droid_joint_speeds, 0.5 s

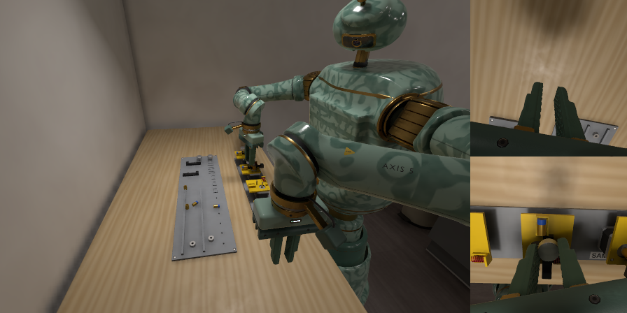R joints 84 35 -82 125 -141 119 34, 377 -111 85, -1 0 -100, 26 -97 0, 23. L joints 119 73 -108 115 129 -106 -15, 430 365 147, 0 0 -100, 100 0 0, 16. Torso joints 282. Base. Camera 567 620 495, -16 -87 -47, -99 17 1

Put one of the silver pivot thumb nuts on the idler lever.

[-0.13, -0.02, 0.14, 0.01, -0.17, 0.18, 1.89, 0.88, 0.00, 0.00, 0.00, 0.00, 0.00, 0.00, 0.00, 0.86, 0.000, 0.000, 0.000, 0.000]
